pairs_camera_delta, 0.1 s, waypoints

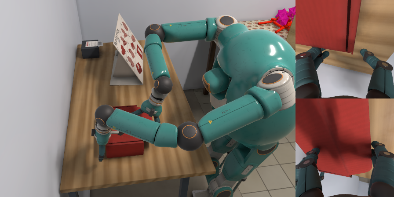R -26 126 1202, -38 76 53, 92 35 16, 126, tips 0 -74 145, 12 74 147, -12 73 147. L -194 203 1126, -20 62 76, 12 78 -61, 80, tips 0 49 146, 12 -48 147, -12 -48 147. Base. Camera 915, 0 -78 -62

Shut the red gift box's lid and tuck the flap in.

R: position x=+0 y=-1 z=-2 rotation rx=+0.0 ry=+0.0 rz=+0.5 grip=-1 thumb thumb_x=+0 thumb_y=-1 thumb_z=+0 index index_x=+0 index_y=+1 index_z=+0 middle middle_x=+0 middle_y=-2 middle_z=+1 | L: position x=+0 y=+0 z=+0 rotation rx=+0.0 ry=+0.0 rz=-0.1 grip=+1 thumb thumb_x=+0 thumb_y=+0 thumb_z=+1 index index_x=+0 index_y=+0 index_z=+1 middle middle_x=+0 middle_y=+0 middle_z=+0 | base forward=+0 left=+0 turn_left=+0.0
